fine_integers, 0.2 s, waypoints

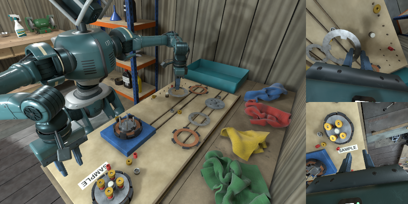R 463 -354 164, -1 -1 -100, 0 -100 1, 34. L 386 292 116, -2 0 -100, -64 77 2, 22. Base. Camera 822 -421 567, -54 63 -56, 76 65 -1
46265,-35444,16414,31322,-15,-148,3355,38604,29241,11631,10652,-29322,-140,2222,0,0,0

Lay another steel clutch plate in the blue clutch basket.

46278,-35455,16389,31328,-13,-148,3355,38340,22690,12832,8713,-29961,-162,14,-1,-1,0
